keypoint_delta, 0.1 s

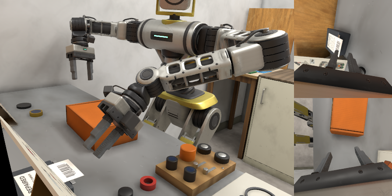R -245 239 986, 13 94 -33, -56 -20 -80, 72. L -104 287 509, -58 64 -50, 49 77 42, 30. Base. Camera 391, 2 30 95, 100 -5 0

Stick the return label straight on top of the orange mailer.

R500500499500500501500500501 L491512489
